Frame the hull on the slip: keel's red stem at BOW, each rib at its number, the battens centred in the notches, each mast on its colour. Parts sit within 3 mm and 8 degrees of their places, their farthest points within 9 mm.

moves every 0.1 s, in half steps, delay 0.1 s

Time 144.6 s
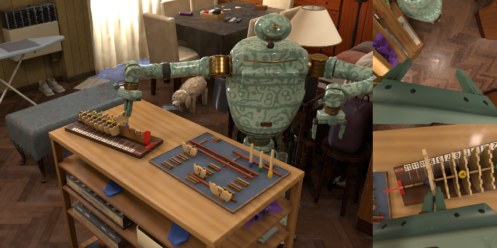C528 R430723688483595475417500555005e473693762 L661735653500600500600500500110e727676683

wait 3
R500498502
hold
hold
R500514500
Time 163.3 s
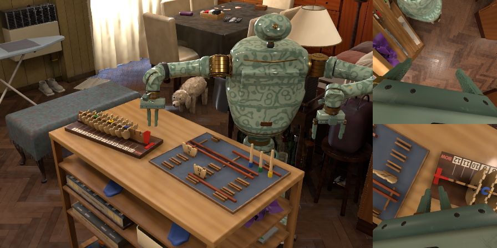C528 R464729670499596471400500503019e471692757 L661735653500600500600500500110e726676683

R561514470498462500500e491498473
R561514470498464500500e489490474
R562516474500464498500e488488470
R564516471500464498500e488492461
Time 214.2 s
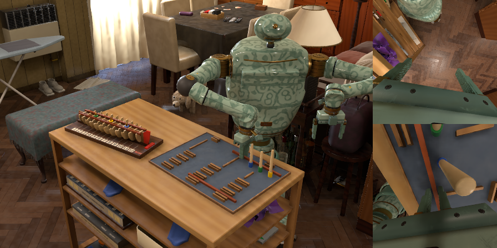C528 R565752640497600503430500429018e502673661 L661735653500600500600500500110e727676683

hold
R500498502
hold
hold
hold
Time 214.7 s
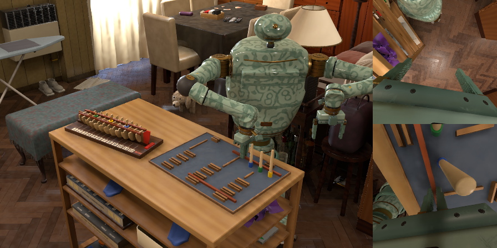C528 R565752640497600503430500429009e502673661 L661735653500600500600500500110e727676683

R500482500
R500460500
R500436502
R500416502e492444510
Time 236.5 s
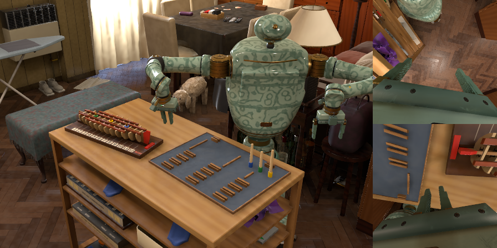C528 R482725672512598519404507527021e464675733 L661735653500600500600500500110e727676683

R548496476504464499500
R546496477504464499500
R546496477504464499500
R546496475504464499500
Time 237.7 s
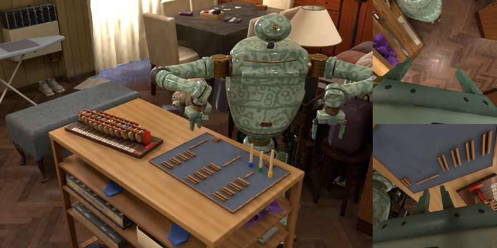C528 R513723655489595529416506446027e471675694 L661735653500600500600500500110e727676683

R546496475500464502500
R546496473500464502500
R546496473500464502500
R546498473500464502500
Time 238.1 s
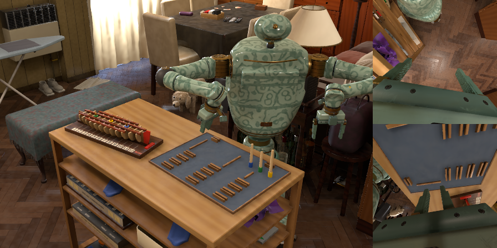C528 R523722649479594526434506425027e479671682 L661735653500600500600500500110e726676683

R546496473500464502500
R546496473501464504500
R546496473499464504503
R547496470498464502500
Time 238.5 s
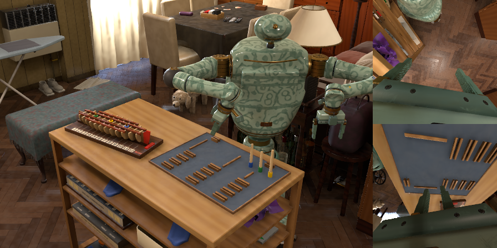C528 R533722643470593520458505410027e489668672 L661735653500600500600500500110e727676683

R547496470498464502500
R548496472497464505500
R548496472496464503500
R547496470496464503500
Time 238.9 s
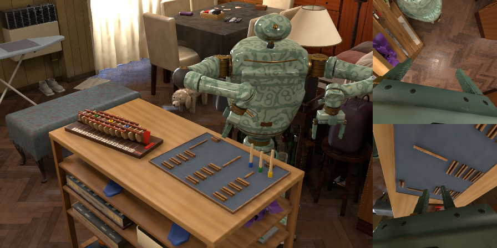C528 R543721636463592509484504401030e499664664 L661735653500600500600500500110e726676683

R547496470496464503500
R547496470497464505500
R547496470497464505500
R547496470496464503500
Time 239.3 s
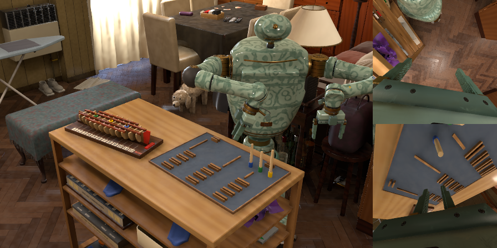C528 R554720629459591497512502401030e510661658 L661735653500600500600500500110e727676683

R547496470496464503503
R550496472496462503500
R550496472496464503500
R549496470496464503500
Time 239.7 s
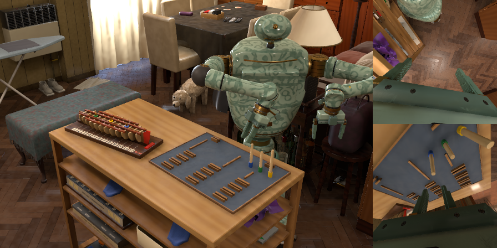C528 R565720622460590483539500408033e519659655 L661735653500600500600500500110e726676683

R549498470496464503500
R546512473496466503500
R541526478496470503500
R526532485498480502500e518530490
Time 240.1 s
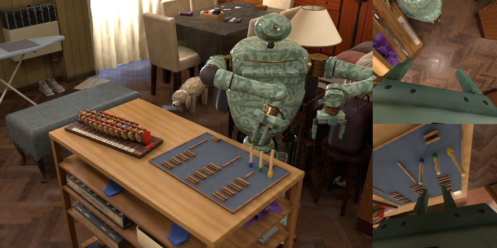C528 R575721616463588471562500422033e527659653 L661735653500600500600500500110e726676683

R511530494498492500500e505530493
R502518500e500514498
hold
R498500502500500500500
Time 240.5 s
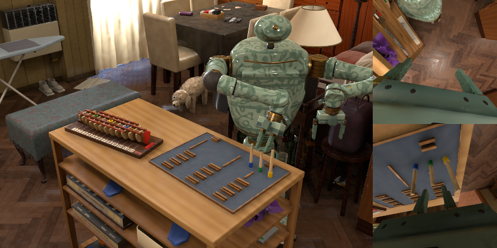C528 R579727613465588467569500428033e530664652 L661735653500600500600500500110e727676683

hold
R500500500
hold
hold
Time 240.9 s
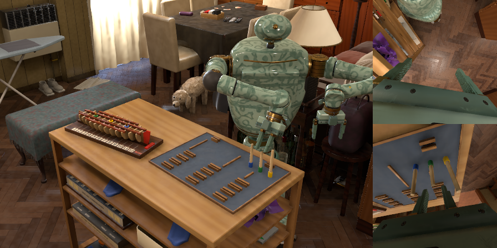C528 R579727613465588467569500428033e530664652 L661736653500600500600500500110e727676683

hold
hold
R498514500
R496528503500500500496
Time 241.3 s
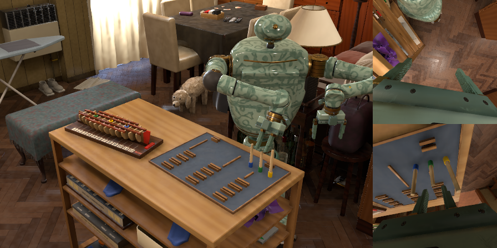C528 R579727614465588467569500428033e530664652 L661735653500600500600500500110e727676683

R496538503
R498542500
R500540502
R500530502
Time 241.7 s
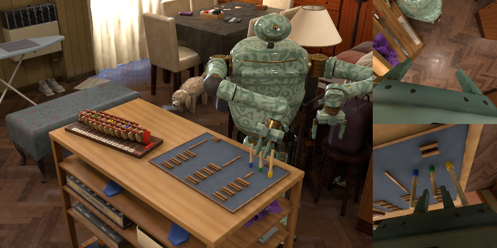C528 R579736614465588467569500428029e530668651 L661735653500600500600500500110e727676683

R500516500
R500504500
hold
R500498502500500500471
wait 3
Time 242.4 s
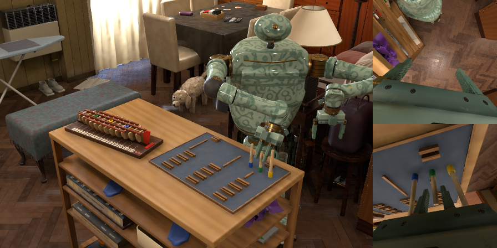C528 R579739614465588467569500428029e531671651 L661735653500600500600500500110e727676683

hold
hold
hold
hold
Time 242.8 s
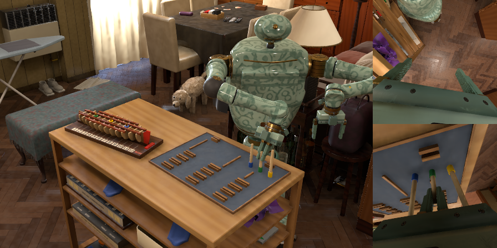C528 R579739614465588467569500428010e531671651 L661735653500600500600500500110e727676683

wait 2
R498482500
R494462501
R477444498500504500500
R453438497500508500500
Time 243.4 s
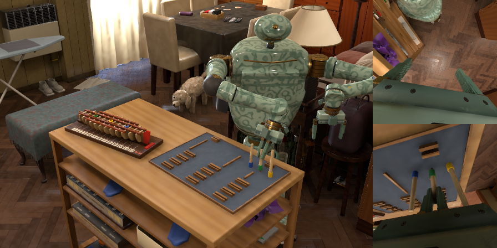C528 R578735614465588467569500428010e530668651 L661736653500600500600500500110e727676683

R426452496500512500500
R403472494500516500500
R393486492500518502500
R390490491500520502500
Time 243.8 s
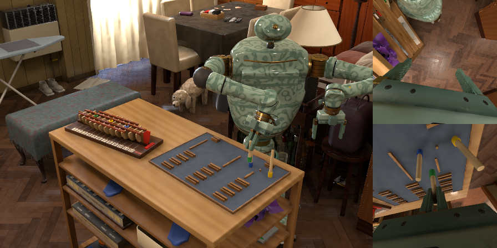C528 R563725613463588470563500422010e517661656 L661736653500600500600500500110e727676683

R395490492500520500500
R393490492500518500500
R391490495500518502500
R392490499500518502500e442506538
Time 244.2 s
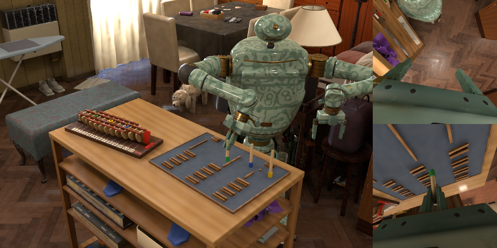C528 R539723611459588476551500414010e502659663 L661736653500600500600500500110e727676683

R393490504500518500500
R392492509500518500500
R393492515500518502500
R394492521500518502500
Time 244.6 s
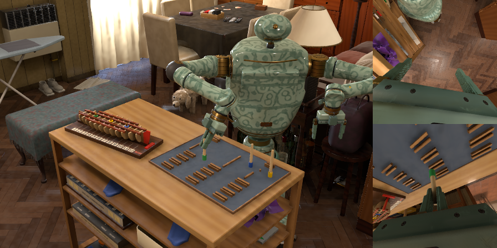C528 R515721611456588482539500408010e489660673 L661735653500600500600500500110e727676683

R395490526498516500500
R396490530498516500500
R399492536500516502500
R402492539502516502500
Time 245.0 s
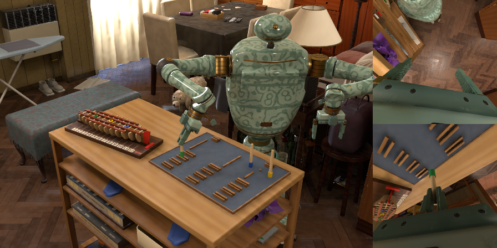C528 R491719617454588487526499404010e478661685 L661735653500600500600500500110e727676683

R403492545500516502500
R402492550500516500500
R404492553500514500500
R409492554500514502500
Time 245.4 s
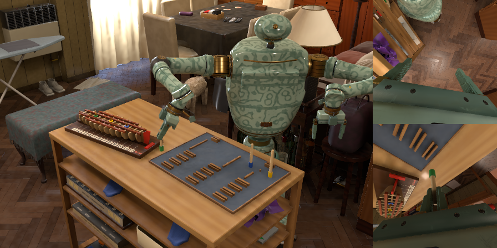C528 R469718627453588493515500401010e470664699 L661735653500600500600500500110e727676683

R409492554500514502500
R406494553500514502500
R407494555500514502500
R409492554500514500500
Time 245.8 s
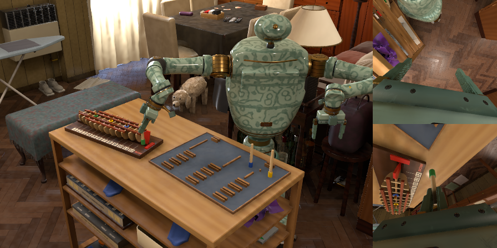C528 R449717639452588498504500400010e465669712 L661735653500600500600500500110e727676683

R409490558500514500500
R410490562500516502500
R413492566500518502500
R420492569500518502500
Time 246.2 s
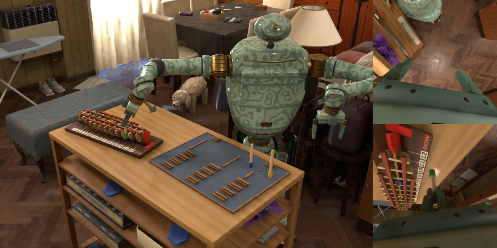C528 R429715652453588503493500400010e464675722 L661735653500600500600500500110e727676683

R431490566500516502500
R444490560500516502500
R448490559500516502500
R444488570500518502500
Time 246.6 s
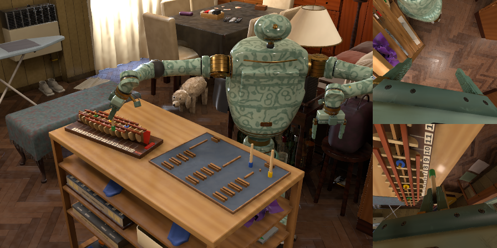C528 R413714666453588509481500402010e463678728 L661735653500600500600500500110e727676683

R441488583500522500500
R440488591500522500500
R445488594502522502500
R447488596502524502500
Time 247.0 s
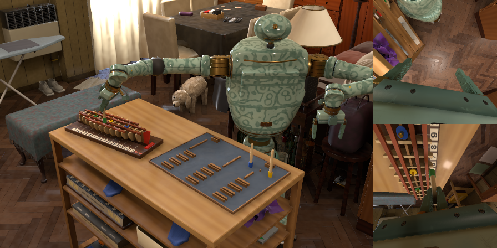C528 R401711683455588516466500406010e464677735 L661735653500600500600500500110e727676683

R449488593500524502500e505482524
R452488587500522502500e503474518
R459492573500518502500e502476510
R473506548500512500500e503486506
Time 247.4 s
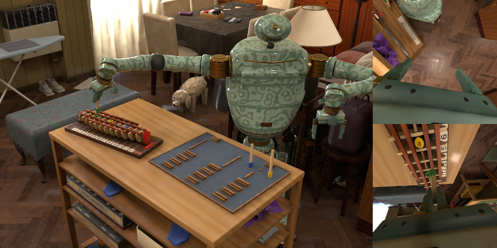C528 R389709704459588524450500414010e464673740 L661735653500600500600500500110e727676683

R487516525500506500500e503492506
R496512509
hold
hold
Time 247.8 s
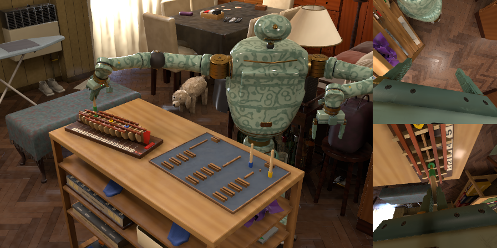C528 R385711711460588527445500417010e465670741 L661735653500600500600500500110e727676683

hold
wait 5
R500508500
R500516500
R500518502
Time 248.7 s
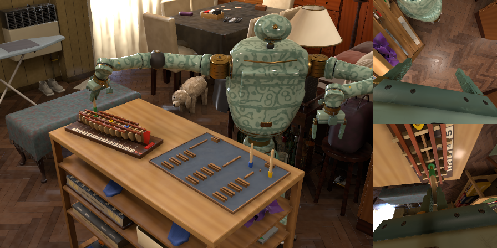C528 R385713711460588527445500417010e465671741 L661735653500600500600500500110e727676683

R500514502
Re500496502
hold
hold
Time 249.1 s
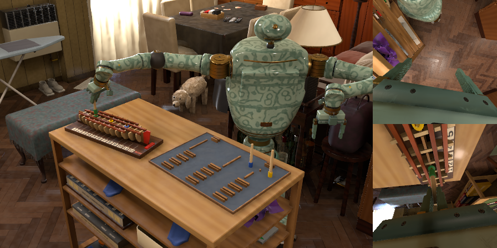C528 R385715711460588527445500417010e465671741 L661735653500600500600500500110e727676683

hold
R500508500
R500516500
R500520500e500494498
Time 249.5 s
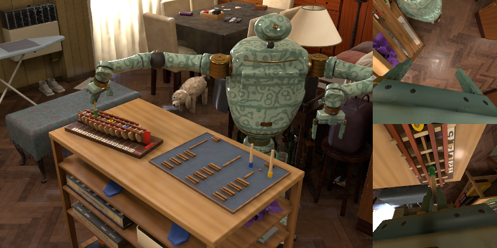C528 R385716711460588527445500417010e465671741 L661735653500600500600500500110e727676683

R500520500e502492502
hold
R500508500
hold
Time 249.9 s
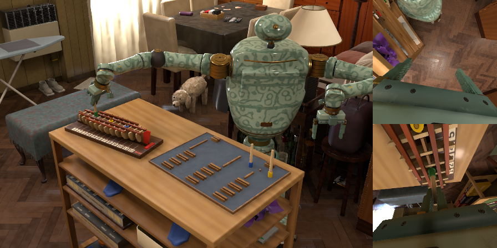C528 R386718711459587527445500417010e465670741 L661735653500600500600500500110e727676683

hold
hold
R500504500500500498521
R500500500
hold
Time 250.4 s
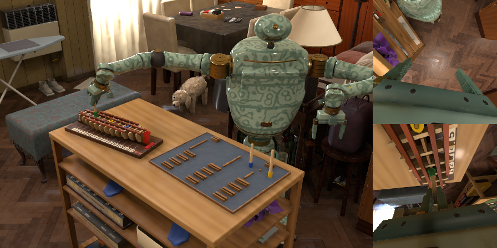C528 R386718711460588527445500417027e465670741 L661736653500600500600500500110e727676683

hold
hold
hold
R500482500
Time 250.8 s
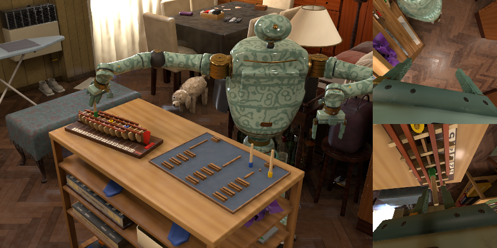C528 R386718711460588527445500417031e465670741 L661735653500600500600500500110e727676683

R502460498
R506438491500496500500e504470497
R513426475500490500500e505458495
R530440445500480500500e505460495
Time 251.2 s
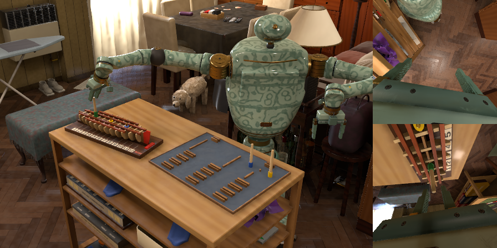C528 R386708709460588526446500416031e465666741 L661735653500600500600500500110e727676683

R546464420500472500500e506468497
R552486409500468500500
R553504406500466500500
R555512404498464500500
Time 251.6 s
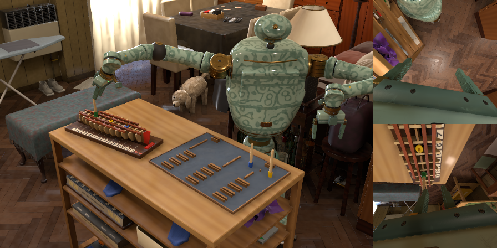C528 R396701692455588517466500406031e466659740 L661735653500600500600500500110e727676683

R557510403498464500500
R561508407500466500500
R566510408500468498500e494524471
R569510413500468498500e494528471
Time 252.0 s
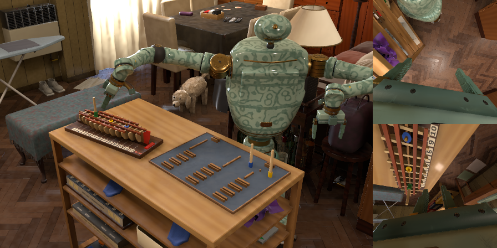C528 R409704671452588504491500400031e465661735 L661735653500600500600500500110e727676683

R572508417500468500500e494532469
R575506422500472500500
R581506423498472500500
R584510429500474500500
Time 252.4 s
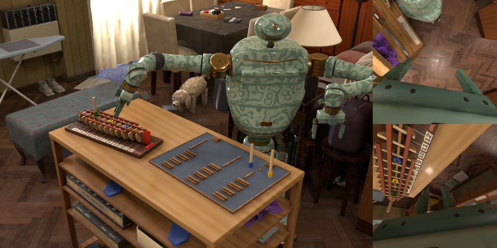C528 R425705653452588493514500401031e464668728 L661735653500600500600500500110e726676683

R585508435500476500500
R585506443500478498500
R585506447500480498500
R590506448500480500500
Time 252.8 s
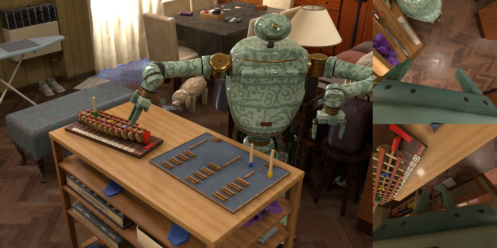C528 R444707638455588485532500405031e464677718 L661735653500600500600500500110e726676683

R592504448500478500500
R594504447500480498500
R595506445500480498500
R596506447500478500500
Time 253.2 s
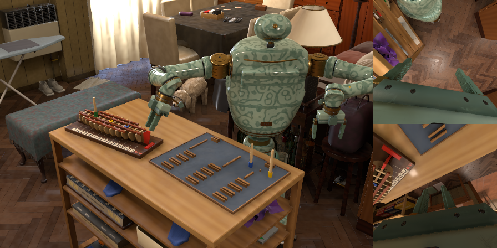C528 R465708626458588478546500411031e467679707 L661735653500600500600500500110e726676683

R596506447500478500500
R598506448498478498500e525488442
R599506452498478498500e526478446
R602504458500476500500e530476445
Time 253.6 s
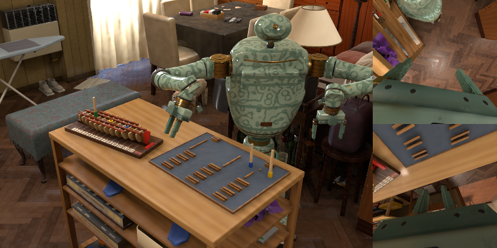C528 R486710614462588471560500420031e472677694 L661736653500600500600500500110e726676683

R603504462500476500500e534474446
R605506465500476498500e539472448
R606506471500474498500e540474452
R608506477500472498500
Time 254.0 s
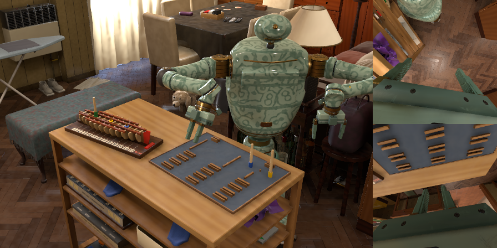C528 R509711606467588465574500433031e479671681 L661735653500600500600500500110e727676683

R608506481500472498500
R611506485500472498500e548490454
R608506491500472500500e549488458
R610506499500472500500
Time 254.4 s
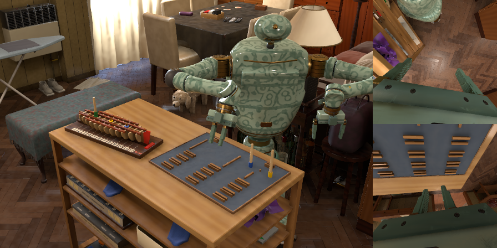C528 R533713601476588459587500450031e489669671 L661736653500600500600500500110e727676683

R611508503500472498500
R609508503500470498500
R609506505500470498500
R612506509500470500500
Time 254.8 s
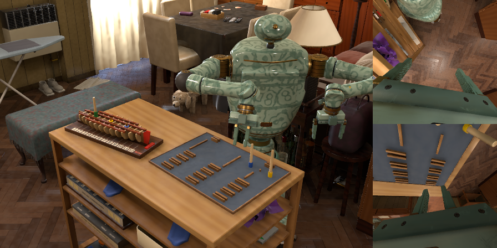C528 R558715602485588455595500470031e501668662 L661735653500600500600500500110e727676683

R610508509500472500500
R603506507500474498500e560512474
R593506506500476498500e555512479
R566510506498480500500e542512486
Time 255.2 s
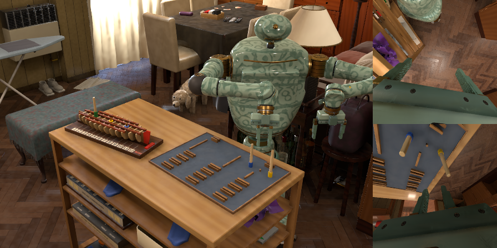C528 R582716603495588453600500490031e515669655 L661735653500600500600500500110e727676683

R538518505498488500500e521506494
R517512503
hold
hold
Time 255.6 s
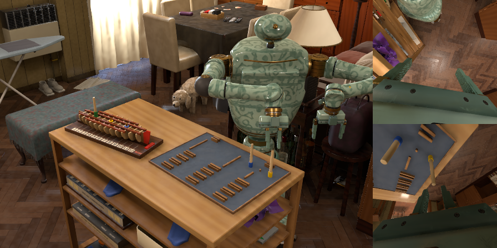C528 R589719604499588452600500498031e521670653 L661735653500600500600500500110e727676683

R498500500
hold
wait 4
R500512500
R502528500502500500500
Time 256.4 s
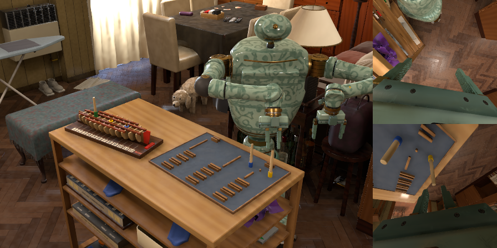C528 R589719604499588452600500498031e521670653 L661735653500600500600500500110e727676683

R502540502
R500546502500500500496
R500540502
R500530502
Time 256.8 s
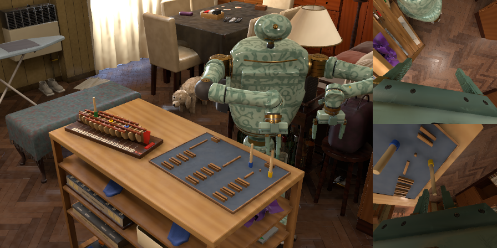C528 R589727603499588452600500498027e521675653 L661736653500600500600500500110e727676683

R500516500
hold
R498500502
R498500502500500500473
